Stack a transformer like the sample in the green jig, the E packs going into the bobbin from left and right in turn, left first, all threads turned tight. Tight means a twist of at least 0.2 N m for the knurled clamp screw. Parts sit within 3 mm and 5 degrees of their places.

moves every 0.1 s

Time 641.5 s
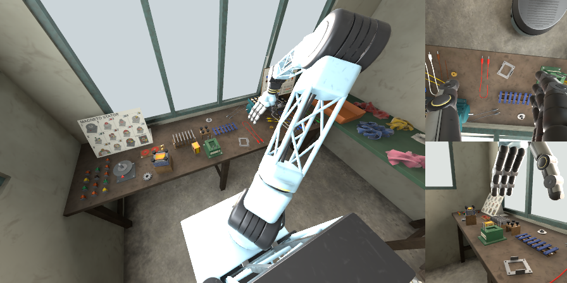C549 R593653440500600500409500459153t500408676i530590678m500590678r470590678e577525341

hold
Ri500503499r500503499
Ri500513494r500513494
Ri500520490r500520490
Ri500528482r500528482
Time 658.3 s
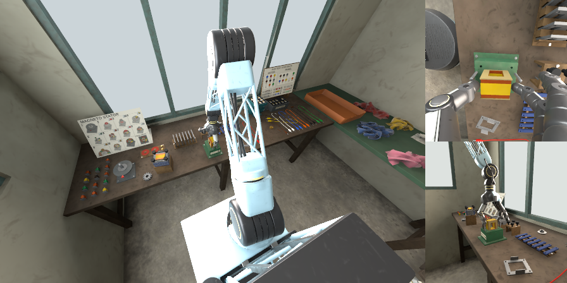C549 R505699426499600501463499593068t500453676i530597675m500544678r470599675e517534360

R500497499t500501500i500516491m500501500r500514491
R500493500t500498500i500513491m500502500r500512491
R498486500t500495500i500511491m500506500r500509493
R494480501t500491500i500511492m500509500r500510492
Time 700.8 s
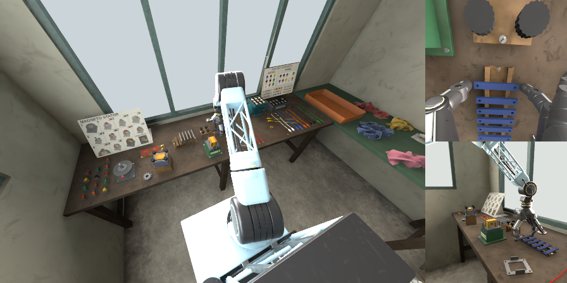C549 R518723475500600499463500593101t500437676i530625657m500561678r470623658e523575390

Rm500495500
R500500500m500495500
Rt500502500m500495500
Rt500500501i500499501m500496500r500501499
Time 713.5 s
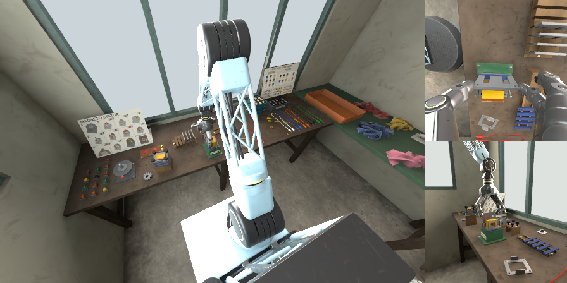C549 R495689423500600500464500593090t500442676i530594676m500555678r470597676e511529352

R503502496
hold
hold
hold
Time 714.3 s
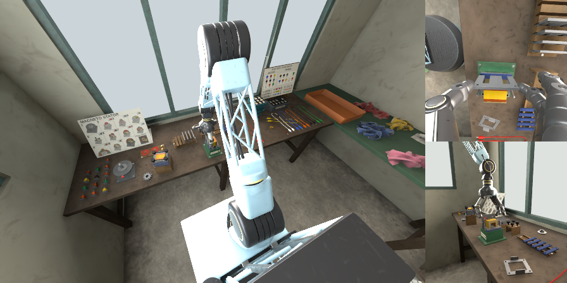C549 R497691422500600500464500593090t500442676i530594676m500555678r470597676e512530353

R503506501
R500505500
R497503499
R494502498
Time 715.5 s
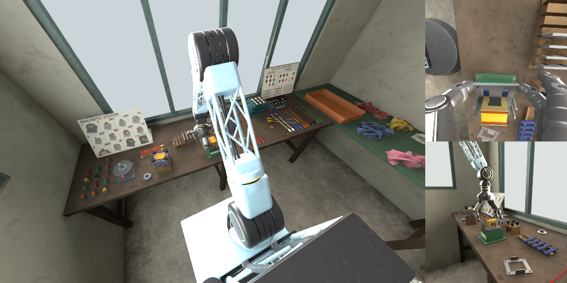C549 R487699419500600500464500593090t500442676i530594676m500555678r470597676e505534356

R493515497
R495513498
R497509499
R499504499
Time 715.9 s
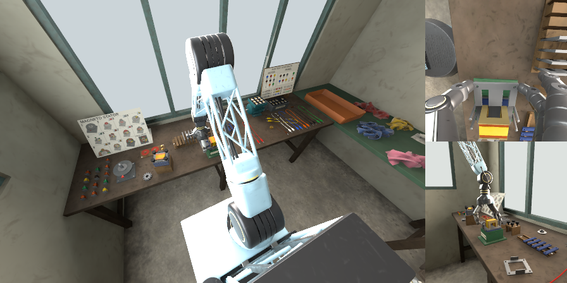C549 R485705418500600500464500593090t500442676i530594676m500555678r470597676e503537358

hold
hold
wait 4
R500500500
R501501500501500501500
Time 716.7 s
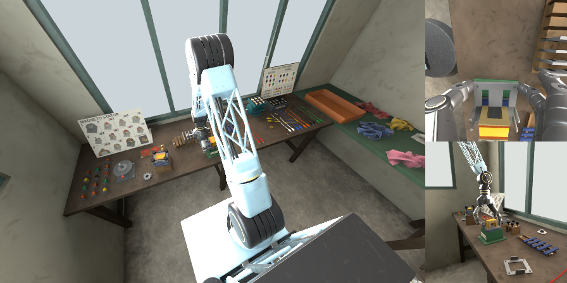C549 R485705418500600500464500593090t500442676i530594676m500555678r470597676e503538358

hold
R502501500502501501500
R504500501
R506500502
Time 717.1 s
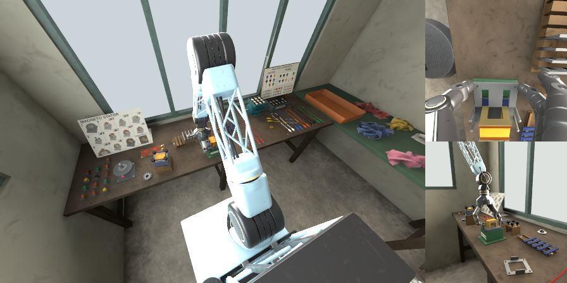C549 R486705418499600502465497594090t500442676i530594676m500555678r470597676e504537358

R508499504
R510499504
R512498505
R513498505
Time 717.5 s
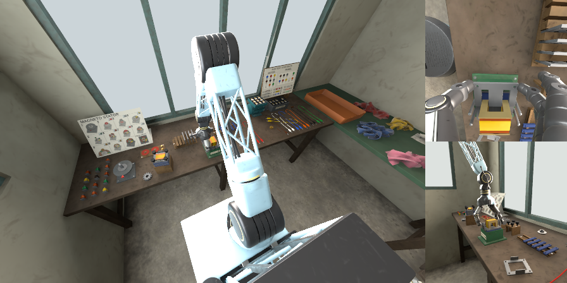C549 R490705420499600502465497594090t500442676i530594676m500555678r470597676e506537359

R513498506
R513499505
R513499505
R511500505
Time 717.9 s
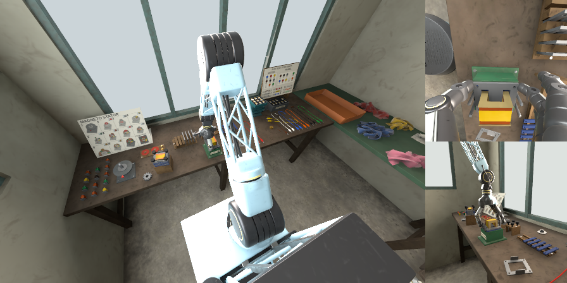C549 R495705422499600502465497594090t500442676i530594676m500555678r470597676e510537361

R508500503
R504500502
hold
hold
hold
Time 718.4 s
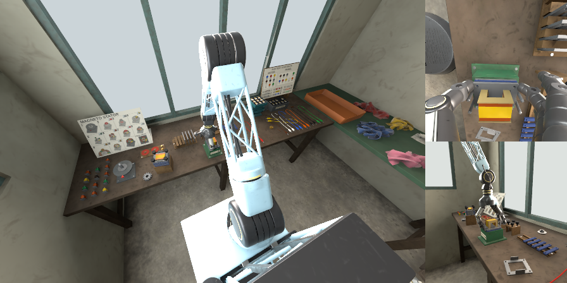C549 R498705423499600502465497594090t500442676i530594676m500555678r470597676e511537361

R501501500
R501503500t500511500m500483499
R501503500t500504500m500494500
Rt500499500m500501500
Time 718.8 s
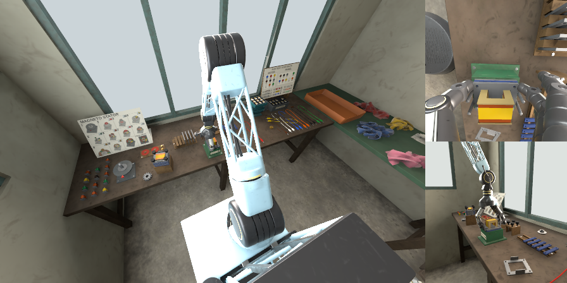C549 R498706423499600502465497594092t500441676i530594676m500556678r470597676e511538362

hold
Rt500499500m500501500
hold
Rt500497501m500503500
Rt500489501i500510495m500508500r500509495
Rt500485501i500517491m500512500r500516490
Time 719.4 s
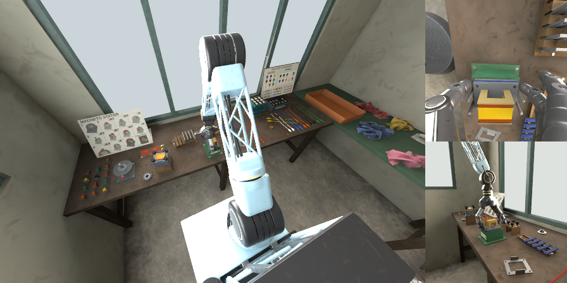C549 R498706423499600502465497594104t500434677i530599674m500562678r470600674e512538362

R500497500t500488500i500517491r500517490
R500493500i500516490r500516489
R500483500t500497499i500514489r500514490
R500474502t500497499i500512490m500498500r500511491
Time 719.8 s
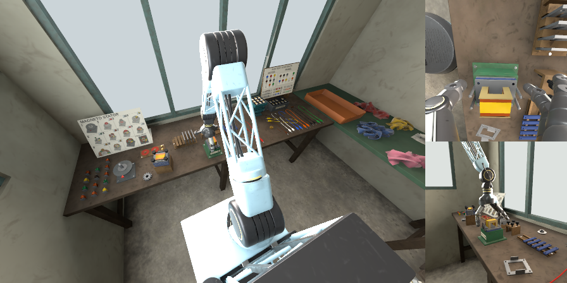C549 R498701423499600502465497594122t500424677i530618662m500569678r470620661e512536360

R502471510t500502499m500495500r500507494
R506476519t500506499
R511487533499500499500t500507500m500495500
R515496544t500505500
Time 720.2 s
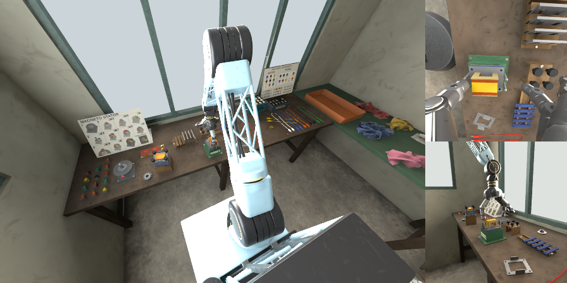C549 R501692433500600502465498594112t500429676i530624657m500564678r470625657e514533358

R517503551499499500500t500503500
R518506553499499500500t500503500
R519507556t500508501m500496500r500499501
R519509555t500512502i500497503m500489500r500495504
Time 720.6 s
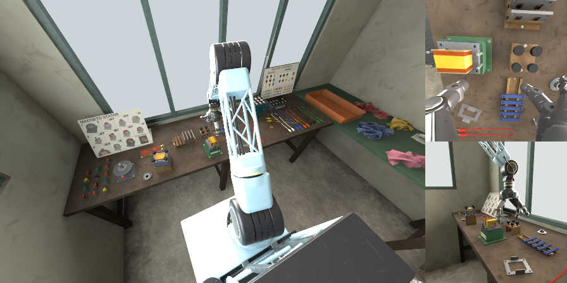C549 R509695455500600500464500593108t500430676i530624657m500561678r470624657e519544370

R521512550501499500500t500513501i500494505m500481500r500493506
R523516545t500503500i500501500m500503500r500501499
R526524539t500498500m500507500
R526528532t500498500m500512500
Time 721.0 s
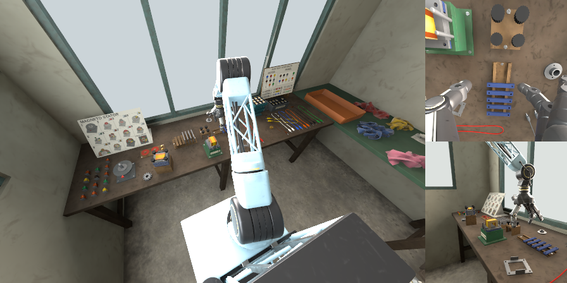C549 R519703473500600499463501593101t500434676i530624657m500559678r470623658e524559382

R524530524501500500500
R519530518
R512524510
R506516504
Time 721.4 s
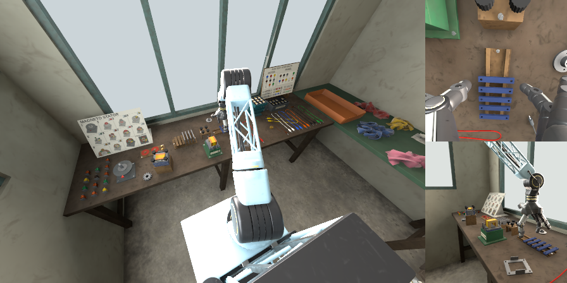C549 R526714479500600499463501593104t500435676i530625657m500562678r470624657e528571389

R502507501
hold
hold
hold
hold
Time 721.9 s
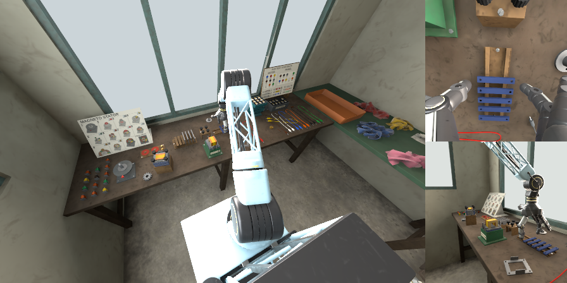C549 R526715480500600500463500593104t500435676i530625657m500562678r470624657e529572390

R500503500
R500507500
R500513501
R500517501
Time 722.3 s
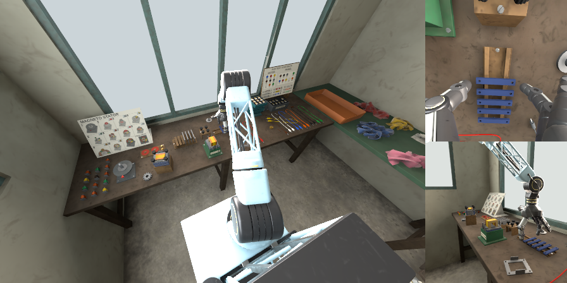C549 R526718480500600500463500593104t500435676i530625657m500562678r470624657e529574391

R500515501
R500510500t500504500m500499500
Rt500507500m500496500
hold
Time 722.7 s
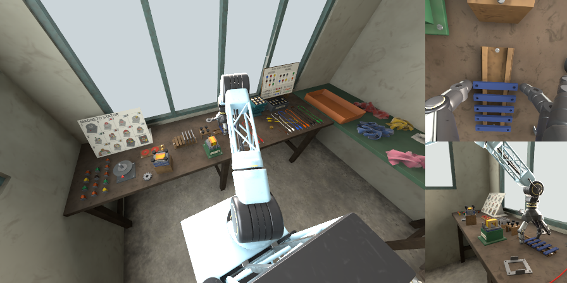C549 R526723480500600500463500593100t500437676i530625657m500561678r470624657e529578392

Rt500503500m500496500
R500500500m500495500
Rt500501500
Rt500502500m500501500
Rt500501500i500499501m500497500
Rt500505500i500496503m500490500r500495504
Rt500508500i500493506m500483499r500493506
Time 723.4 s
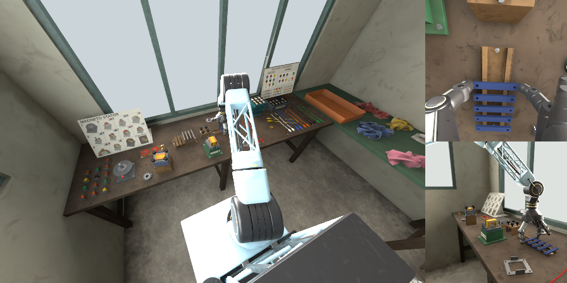C549 R526723480500600500463500593092t500440676i530622659m500556678r470622659e529578392

R500497500t500509500i500493506r500493506
R500493500t500511500i500492506m500484499r500492506
R498484498t500512499i500492506r500492506
R495475495i500492506r500492506
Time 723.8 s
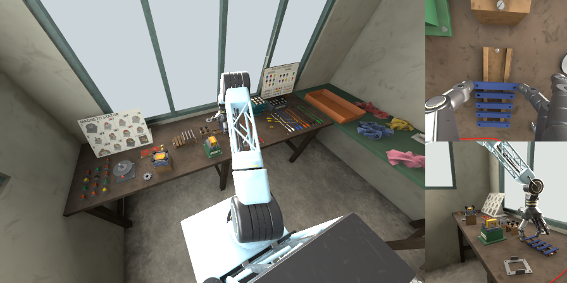C549 R526718479500600500463500593091t500441676i530613666m500555678r470613666e529575391

R489467489i500492505r500492505
R483463484i500492505m500484499r500492505
R477463477i500493504r500492505e483464478
R474464471i500493504r500492505
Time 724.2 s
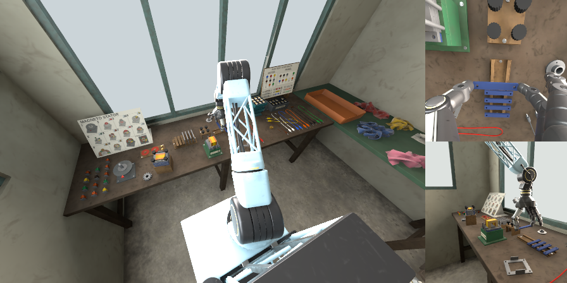C549 R518703472500600501463499593091t500441676i530605672m500555678r470604672e525562384

R477470465
R484476460i500495503r500496502
R492483454
R497487448
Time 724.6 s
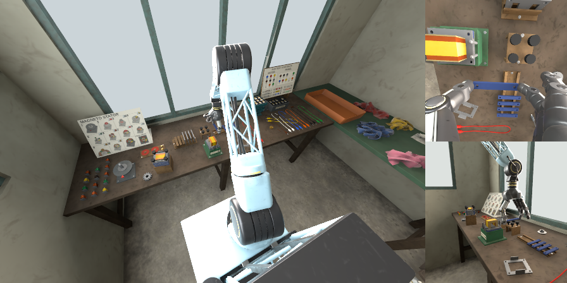C549 R512694454500600501463499593091t500441676i530599675m500555678r470599675e520546372

R500491446r500499500
R502495448
R504501455r500498501
R505506463t500510500m500483499r500497501
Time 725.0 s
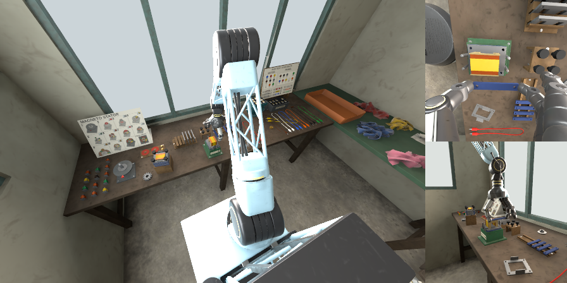C549 R513693434500600501463499593091t500441676i530599675m500555678r470597675e521535361

R504508476
R502507488
hold
R500501499
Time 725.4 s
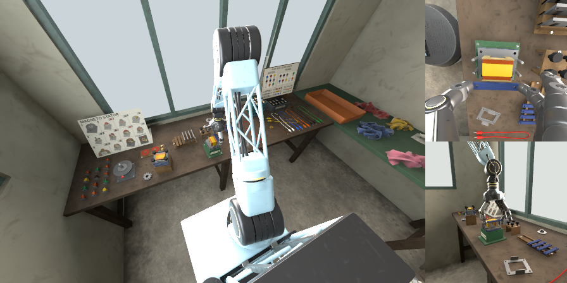C549 R514696429500600500463500593091t500441676i530599675m500555678r470595676e521533360

hold
hold
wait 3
R500503500500501500500
R500508501
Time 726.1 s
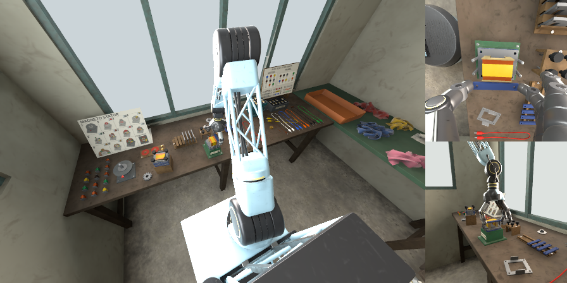C549 R514696429500600500464500593091t500441676i530599675m500555678r470595676e521534360

R499514501
R498518500
R498517500500501500500
R498514500
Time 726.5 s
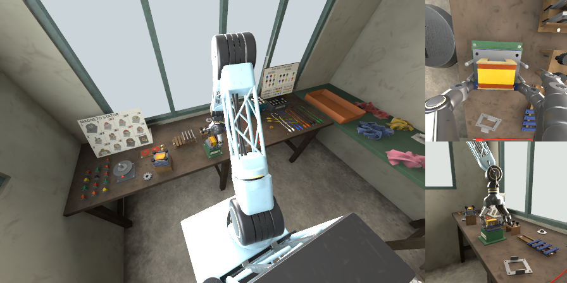C549 R513703429500600500465500594091t500441676i530599675m500555678r470595676e520538364

R499509499
R499506499
R499503500
R500502500m500487499
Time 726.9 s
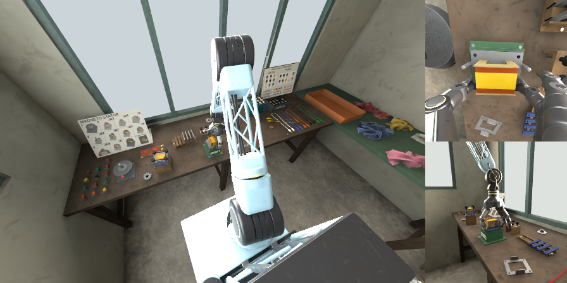C549 R513706429500600500465500594091t500441676i530599675m500555678r470595676e519540366

R500501500t500503500m500496500
Rt500499500m500501500
hold
Rt500499500m500501500
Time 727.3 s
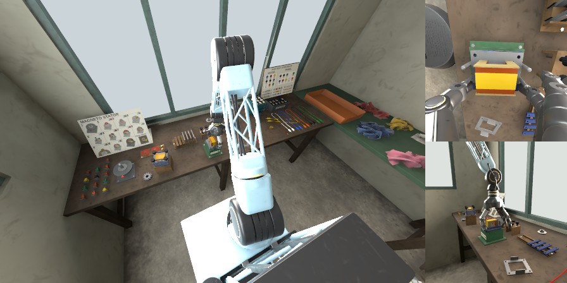C549 R513706429500600500465500594094t500440676i530599675m500557678r470595676e519540366

Rt500499500
Rt500497501m500503500
Rt500489501i500509495m500508500r500510495
Rt500486501i500515491m500511500r500517491
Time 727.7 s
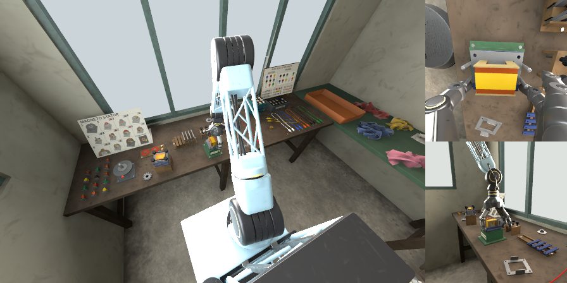C549 R513706429500600500465500594100t500436676i530600675m500560678r470596676e519540366

Rt500488500i500519487m500510500r500517491
Ri500516488r500516489
Rr500514489
Rt500499499i500508494r500511491
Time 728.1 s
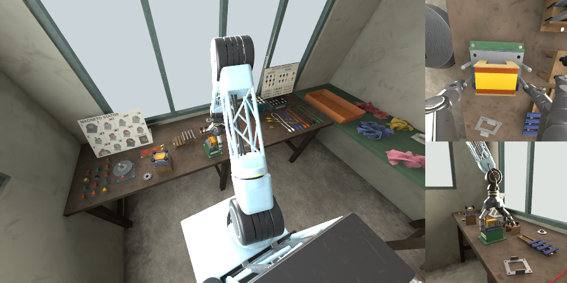C549 R513706429500600500465500594122t500424677i530621661m500569678r470619662e519540366

Rt500501499r500508494
Rt500502499
Rt500502500i500501499
Rt500502500
Rt500502500
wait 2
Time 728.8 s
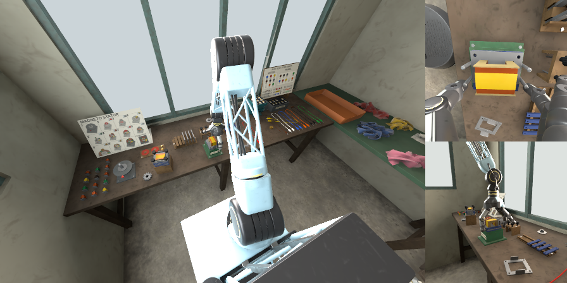C549 R513706429500600500465500594119t500428676i530623659m500569678r470624657e519540366

R500497500
R500493500
R500484500
R499475500
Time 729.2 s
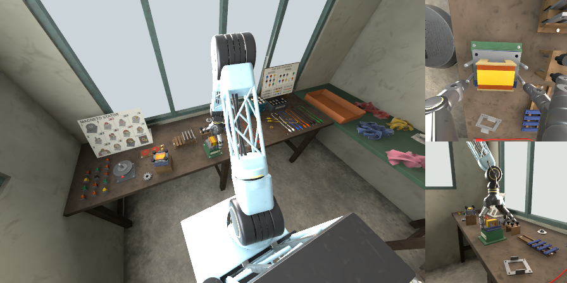C549 R513703429500600500465500594118t500428676i530623659m500569678r470624657e519538364

R493470501
R484471504
R472478508
R462486511t500501500m500499500
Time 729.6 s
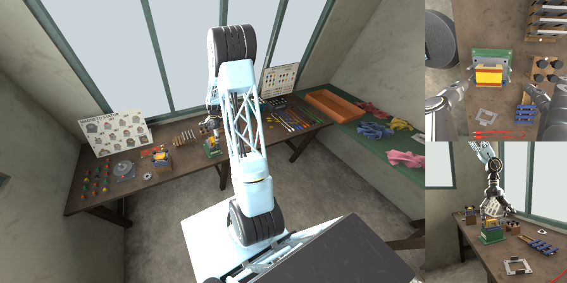C549 R504691432500600500465500594118t500428676i530623659m500569678r470624657e517532358

R454495512t500504500m500495500
R450500513
R450503514t500504500m500495500
R450504514t500503500m500496500
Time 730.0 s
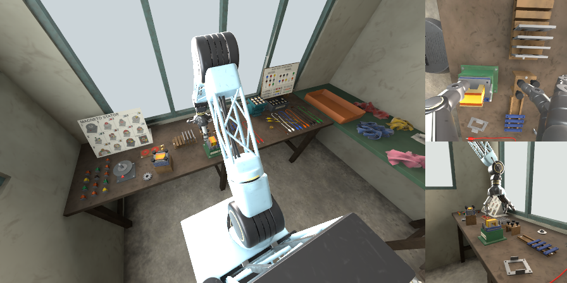C549 R486690436500600500465500594111t500431676i530623659m500565678r470624657e506537359

R450504514t500503500
R449504513500499500500t500503500
R449505514t500500501m500498500
R451505513501499501500t500503500i500500499m500492500r500498501
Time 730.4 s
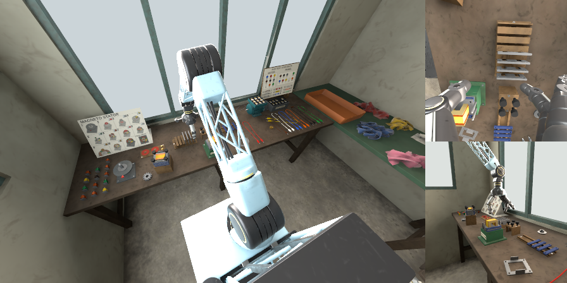C549 R462692443501600499464501593106t500433676i530623659m500562678r470624657e495545362

R455507512t500502500i500502498m500501500r500500499
R460510511i500503497m500502500r500501499
R469516509
R480519506
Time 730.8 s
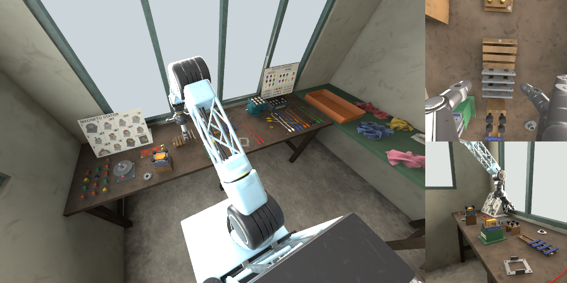C549 R447698447500600500464501593104t500435676i530622660m500562678r470625656e486554365

R491517502
R497512501i500504496
R500507500
hold
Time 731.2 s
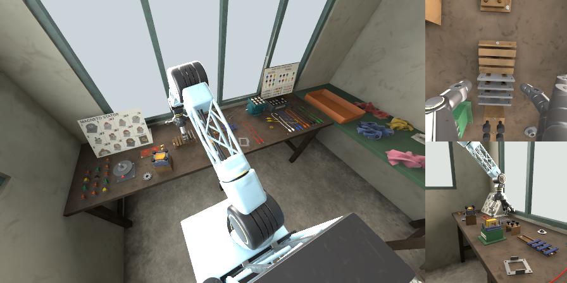C549 R445702448500600500464500593104t500435676i530622660m500562678r470625657e484559367

Ri500503497
hold
Ri500503497
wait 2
R500502500i500503497
R500505500
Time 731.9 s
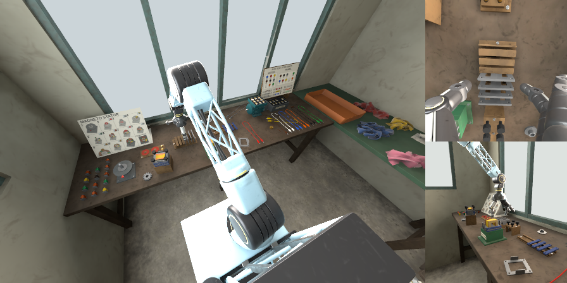C549 R445702448500600500464500593104t500435676i530621661m500562678r470625657e484559368

R500510501
R500514501i500503497
R499517501
R499515501i500503497
